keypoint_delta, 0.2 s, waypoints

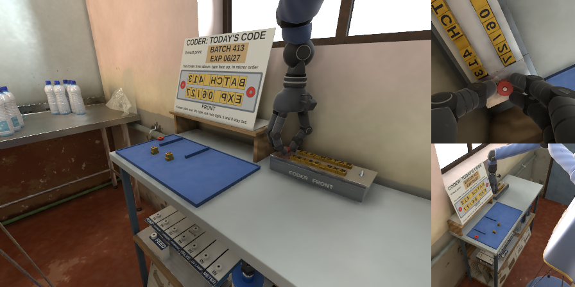R 216 251 612, 0 100 1, -97 0 -25, 18, tips 0 -21 176, 15 19 178, -15 20 178. Base. Camera 320, -1 36 93, 100 2 0

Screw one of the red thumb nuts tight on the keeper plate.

R499494501498500517504501484t500500500i500500500m500501500 B500500500
